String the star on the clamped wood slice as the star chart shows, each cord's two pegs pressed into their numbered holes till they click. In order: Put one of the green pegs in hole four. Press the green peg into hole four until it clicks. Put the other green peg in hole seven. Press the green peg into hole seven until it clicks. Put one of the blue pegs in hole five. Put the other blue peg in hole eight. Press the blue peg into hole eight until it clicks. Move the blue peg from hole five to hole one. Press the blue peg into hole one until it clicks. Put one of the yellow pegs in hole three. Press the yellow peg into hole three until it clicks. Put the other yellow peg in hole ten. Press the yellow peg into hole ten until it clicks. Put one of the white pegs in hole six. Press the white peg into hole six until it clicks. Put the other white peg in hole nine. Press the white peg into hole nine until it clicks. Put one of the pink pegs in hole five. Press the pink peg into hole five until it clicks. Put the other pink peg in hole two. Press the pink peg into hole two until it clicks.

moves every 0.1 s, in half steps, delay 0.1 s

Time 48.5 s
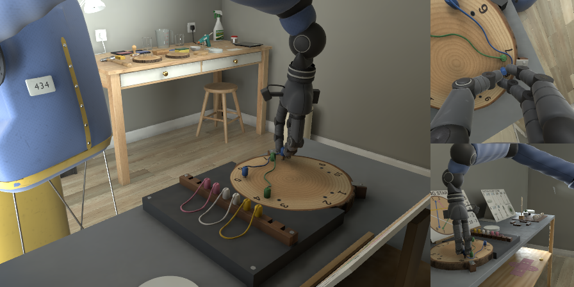C522 R543594463493599514493486599000t500489675i515515678m485499675e464480386

hold
hold
R499502503
R499504503
R499506503
R499506503
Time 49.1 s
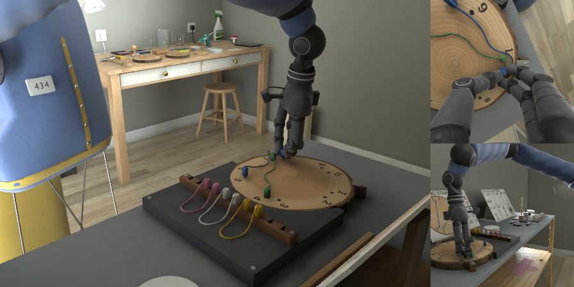C522 R543595463493599514493486599000t500490674i515516678m485499675e465480386

hold
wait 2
Rt500518491i500481492m500491495
R500498504t500507497i500490496m500503500
Rt500494501i500500499m500516503
Rt500489502i500504500m500520503
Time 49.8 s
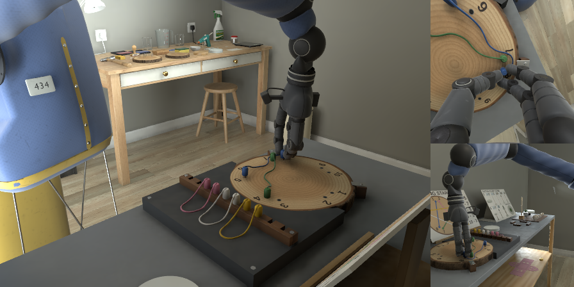C522 R543595463493599514493486599000t500489675i515516678m485501675e465481387

R499496503t500488502i500504500
R499494503i500504500
R498484501507500497500t500498501i500502500
R497476497512500493500t500501500
R501474485514500493500
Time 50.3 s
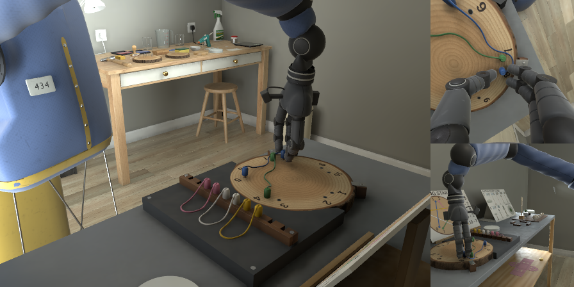C522 R543593463494598517493483598020t500478677i515520678m485519678e462481381

R508478480512500493500
R510488481507502497500
R507496489
R502502495500500500500e500502500
R500506500e501502502
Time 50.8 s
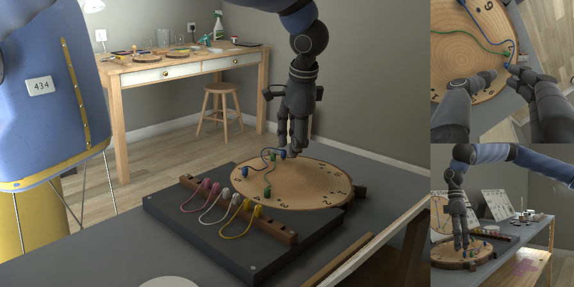C522 R545590459498597524493476597019t500479677i515520678m485520678e459482375

R499506503
R499506503
R499506503i500499500
R499506503
R499508503
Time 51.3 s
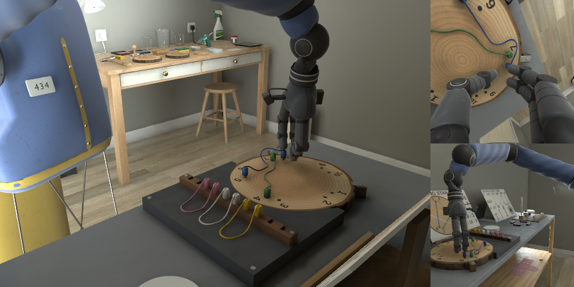C522 R545592459498597524493476597018t500479677i515520677m485520678e459483375

R499510503i500500501
R499512503
R499514503i500501502
R499514503
hold
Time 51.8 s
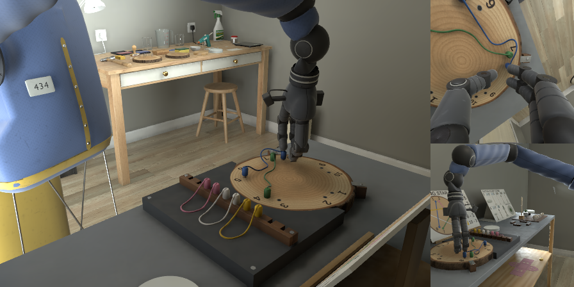C522 R545592459498597525493475597018t500479677i515519677m485520678e459484375

hold
R501514502i500502502
R502514499i500502503
hold
R500508500
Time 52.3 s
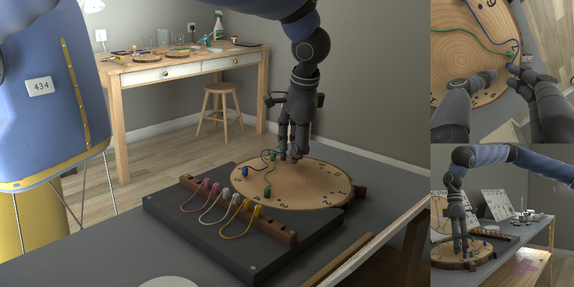C522 R545593458497597525493475597019t500479677i515521678m485520678e459484375

R500508500
Ri500499501
hold
Ri500498500
Ri500497500
hold
R501504502
R501486502i500496500
R496464500497502499500
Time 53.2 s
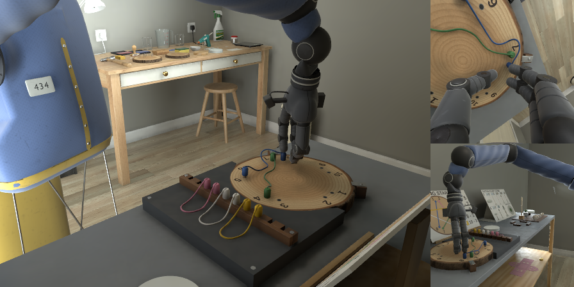C522 R545592458497597525493475597019t500479677i515521679m485520678e459484375

R469446486493516498500i500497499
R441440468489532500500i500500499e451462461
R417458450486548503500i500501499e442468447
R404486444485560506500e444482446
R406506443484566508500
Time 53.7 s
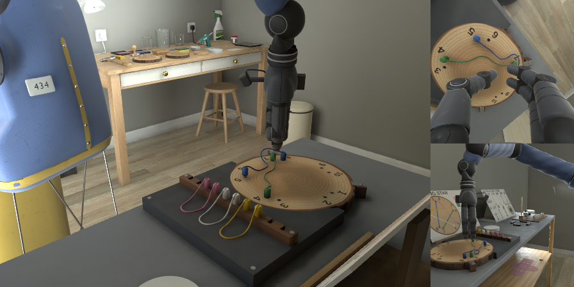C522 R529582447504599515527485595018t500479677i515519678m485520678e445475363

R420514451483564511500e466482478
R451522471486550509500e488470509
R477528489490536508500e506486517
R493520498496518506500
R498508501
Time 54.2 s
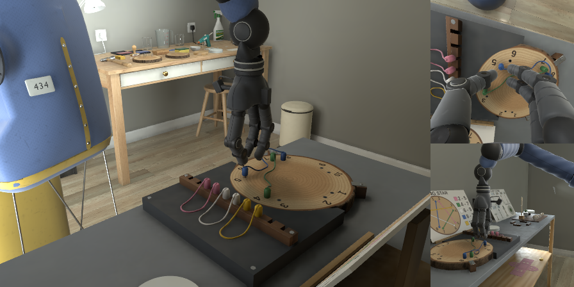C522 R517588440501600504563496577018t500479677i515519678m485520678e441472362

hold
R499498503498500501500
hold
R500500504
R499508503
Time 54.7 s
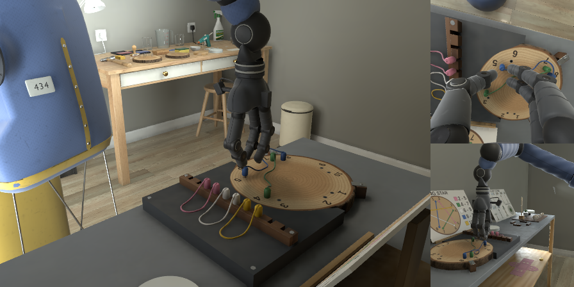C522 R516588439501600503564497577018t500479677i515519678m485520678e442472363

R500518500
R500522500
R499522503t500504500i500496500m500496500
R499520503t500505500
R499516503t500505500i500495500m500496500
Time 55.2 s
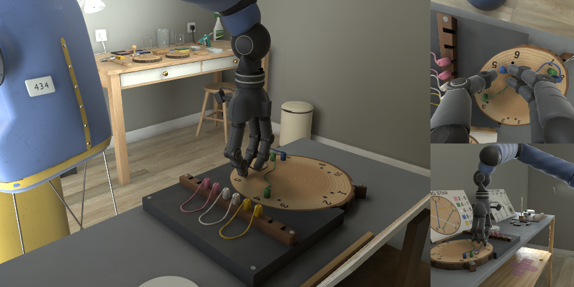C522 R517594439500600503564497577013t500482677i515517678m485517678e444476362

Rt500505500i500495500m500495500
R499500503t500505500i500495500
Rt500500499i500501500m500495500
Rt500499499m500495500
Rm500495500
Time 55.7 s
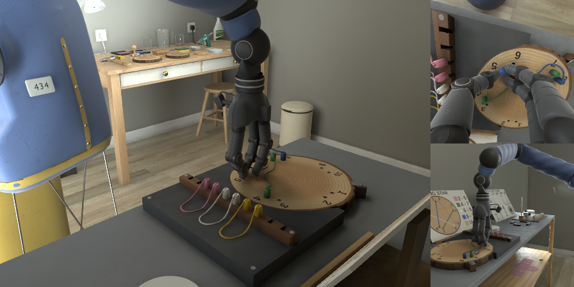C522 R517595439501600503564497577007t500484676i515516678m485511678e444476362

Ri500498499m500501500
Rt500510497i500491497m500495497
Rt500519492i500484494m500488494
Rt500521490i500482493m500485493
Ri500481492
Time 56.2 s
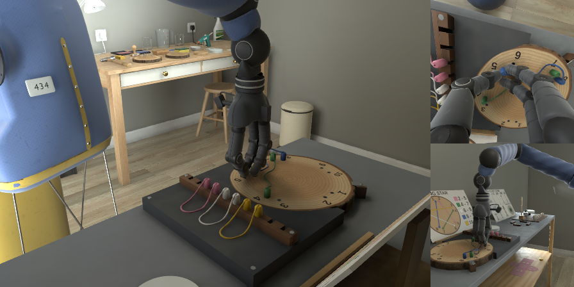C522 R517595439501600503564497577000t500489675i515515678m485502674e444476362

Rt500517491i500479491m500492496
Ri500478491
Rt500518491i500478490m500492496
Ri500477490
Rt500519491m500492496
hold
Rt500519490i500476489
R501496502
hold
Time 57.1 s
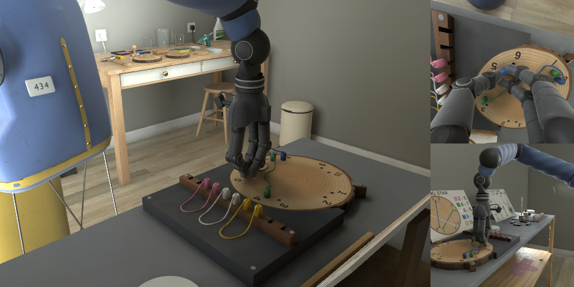C522 R517595439501600503564497577000t500490675i515515678m485500674e444477362

R499496503
hold
hold
R499488503
R501478502e494488502
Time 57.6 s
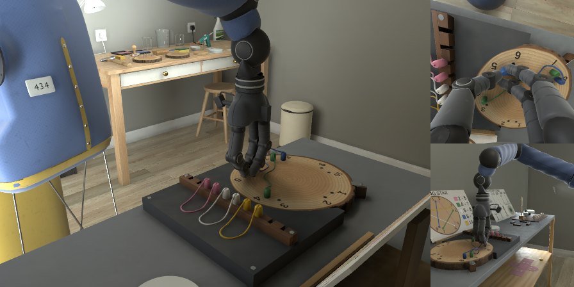C522 R517594439501600503564497577000t500490675i515515678m485500674e444476362

R501462502e491480503
R506450500t500521489i500478491m500491496e489476504
R532444488502498499500e493478509
R562444477502496499500e502482516
R590464467504494500500e518498521
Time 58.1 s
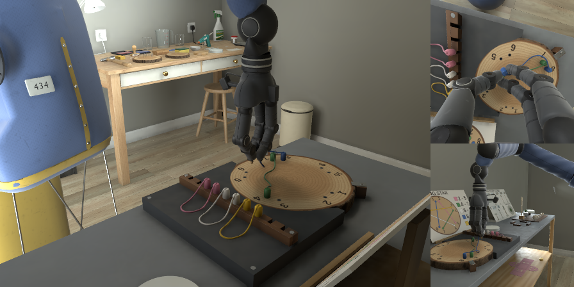C522 R524582436501600504562496578000t500490675i515516679m485500674e442469364

R608488458506492498500e532514524
R615500453506490498500e539520530
R610502457505490496500e543522535
R602510460505492496500e545528535
R587522463505492496500
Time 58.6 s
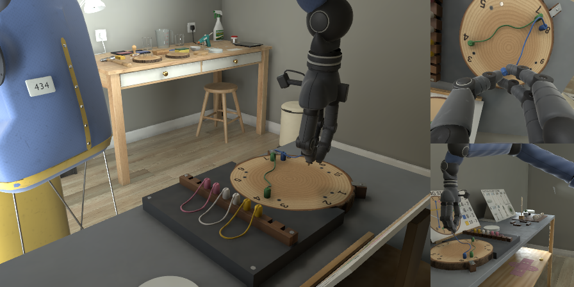C522 R551581425500599510556491582000t500490674i515516679m485500674e450472372

R554534478502494495500
R522536492500496496500
R504522500
hold
hold
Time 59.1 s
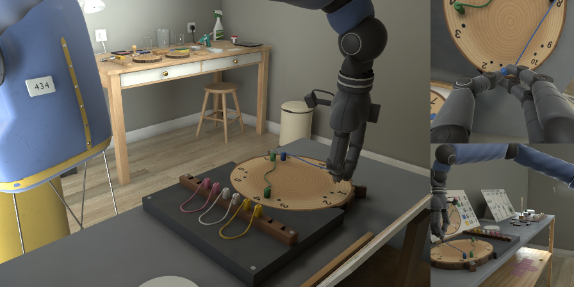C522 R561588420501599513553488584000t500490674i515516679m485500674e457479375

hold
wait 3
R500498504
hold
R499498503
hold
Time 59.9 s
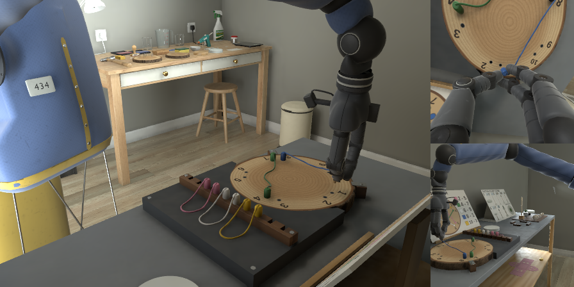C522 R561589421502599513553488584000t500490674i515516679m485500674e457479375

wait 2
R494510502504500499500
R491522499505500496500
R493524498
R498518501502500499500
R500512504
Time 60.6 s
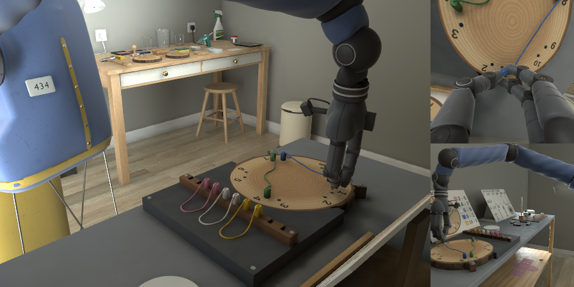C522 R560593420503599515552485584000t500490674i515516679m485500674e456483370

R499508503
hold
hold
hold
R499502503
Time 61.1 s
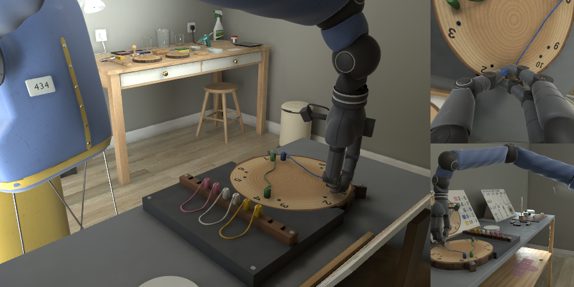C522 R560595420503599516552485584000t500491674i515516679m485500674e456484370

R499506503
R499506503
R499506503
R499506503
hold
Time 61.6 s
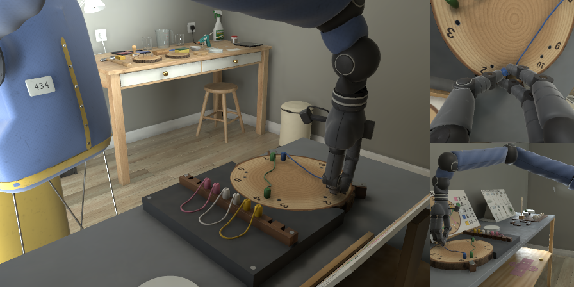C522 R560596420503599516552485584000t500491674i515516679m485500674e456485370

hold
R499500503t500517491i500479491m500493496
Rt500506496i500488495m500503500
R500500504t500493501i500499498m500515503
Rt500488502i500503499m500518504
R499498503t500488503i500504500m500516504
R499494503499500498500t500491502i500504500
R498484501504500492500t500497500
